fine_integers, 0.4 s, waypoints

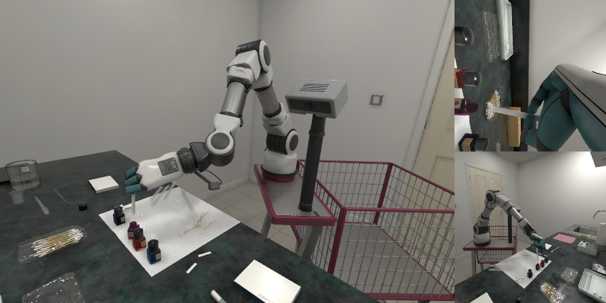R 761 429 122, 80 -29 -53, 45 87 20, 0, tips 17 36 106, 19 54 108, 6 43 69, -10 41 61. Camera 547 924 379, -2 -96 -29, -100 1 4
76150,42883,12208,6158,20397,-605,0,1741,3561,10614,1884,5361,10799,643,4342,6868,-999,4127,6078

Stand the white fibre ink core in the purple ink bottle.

76532,43822,11089,5266,20738,-1981,0,1688,3659,10660,1871,5187,10669,632,4339,6902,-998,4128,6111
